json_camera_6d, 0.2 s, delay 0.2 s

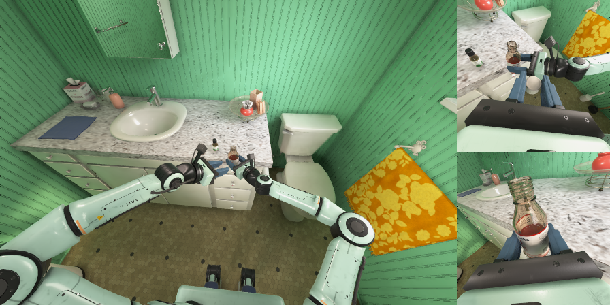R 22 36 784, -54 -43 72, 83 -42 37, 52. L -26 60 605, 64 -5 77, 64 57 -50, 31. Camera 672, 0 -66 -75
{"right": {"position": [0.022, 0.036, 0.784], "rotation": [-0.145, -0.799, -0.584, 0.832, -0.418, 0.365], "gripper": 0.052}, "left": {"position": [-0.026, 0.060, 0.605], "rotation": [0.417, -0.817, -0.398, 0.645, 0.575, -0.504], "gripper": 0.031}}

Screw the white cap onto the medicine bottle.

{"right": {"position": [0.020, 0.101, 0.732], "rotation": [-0.168, -0.786, -0.595, 0.775, -0.478, 0.413], "gripper": 0.042}, "left": {"position": [-0.026, 0.060, 0.605], "rotation": [0.417, -0.817, -0.398, 0.645, 0.575, -0.503], "gripper": 0.022}}
